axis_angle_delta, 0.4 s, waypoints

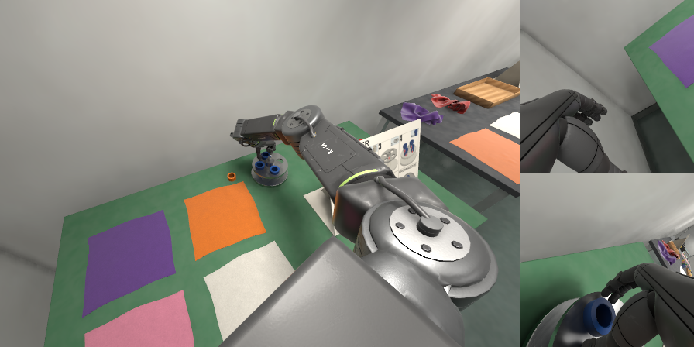R 587 -477 927, -14 -6 -99, 16 -99 4, 52, tips 13 6 104, 20 70 106, 6 70 106, -8 34 55, -19 34 49. L 369 433 1050, 0 0 -100, -100 0 0, 81, tips 13 10 103, 18 -89 104, 3 -90 105, -11 -90 102, -24 -88 86. Base. Head -40 48. Camera 114 -50 1518, 51 -43 -74, -64 -77 0

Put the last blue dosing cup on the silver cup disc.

right position: 0.0 0.6 5.5; rotation: 0.06 0.10 0.99 3.0; gripper: 5.9; thumb: 0.0 -0.2 0.0; index: 0.0 0.4 0.0; middle: -0.1 0.5 -0.1; ring: 0.0 0.0 0.0; little: 0.1 -0.1 0.0
left position: 0.0 0.0 0.0
base: 0.0 0.0 0.0
